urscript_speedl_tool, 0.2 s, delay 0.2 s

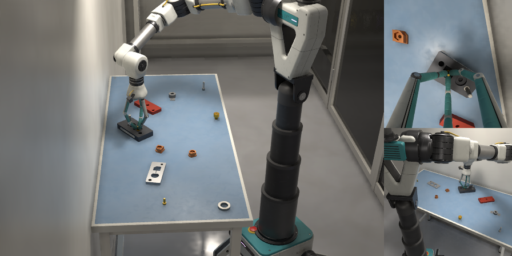R -210 1226 2027, 0 100 0, -70 0 71, 3, tips 0 -7 199, 8 5 199, -6 4 199. Base. Camera 2113, 1 52 85, 100 -1 0

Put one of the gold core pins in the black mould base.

speedl(in_tool([-0.003, -0.002, 0.001, 0.00, 0.00, 0.00]), a=5)
rq_move(255)
set_thumb([0.000, 0.000, 0.000])
set_index([0.000, 0.000, 0.000])
set_middle([0.000, 0.000, 0.000])
set_base([0.000, 0.000, 0.00])
